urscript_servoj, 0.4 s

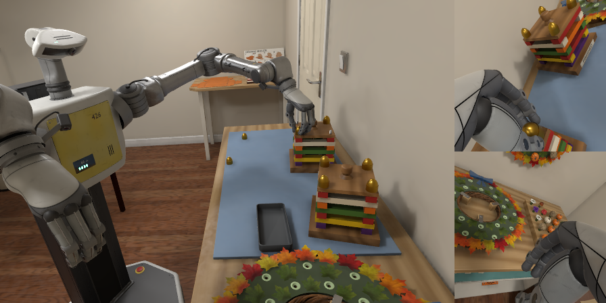R joints 94 95 -71 114 -96 76 -127, 544 -342 260, 0 0 -100, 98 -17 0, 30, tips 15 28 134, 25 73 135, 7 74 135, -11 74 132. L joints 79 89 -76 103 96 -49 10, 667 439 170, 0 1 -100, -92 39 0, 16, tips 16 -33 134, 24 -65 135, 6 -67 136, -11 -60 132. Torso joints 650. Base. Camera 928 -536 558, -46 79 -42, 88 47 -8
servoj([1.6347, 1.6511, -1.2457, 1.9890, -1.6728, 1.3205, -2.2103]) # right
rq_move(182) # right
set_thumb([0.015, 0.028, 0.134]) # right
set_index([0.025, 0.073, 0.135]) # right
set_middle([0.007, 0.074, 0.135]) # right
set_ring([-0.011, 0.074, 0.132]) # right
servoj([1.3749, 1.5587, -1.3243, 1.7984, 1.6757, -0.8516, 0.1724]) # left
rq_move(215) # left
set_thumb([0.016, -0.033, 0.134]) # left
set_index([0.024, -0.065, 0.135]) # left
set_middle([0.006, -0.067, 0.136]) # left
set_ring([-0.011, -0.060, 0.132]) # left
set_torso([0.650])
set_base([0.000, 0.000, 0.0000])

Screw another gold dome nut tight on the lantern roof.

servoj([1.6345, 1.6490, -1.2463, 1.9875, -1.6735, 1.3207, -2.2103]) # right
rq_move(181) # right
servoj([1.3406, 1.5062, -1.2283, 1.6296, 1.9880, -0.9635, -0.3614]) # left
rq_move(252) # left
set_thumb([0.019, -0.066, 0.120]) # left
set_index([0.022, -0.047, 0.127]) # left
set_middle([0.006, -0.055, 0.130]) # left
set_base([0.000, 0.000, 0.0001])
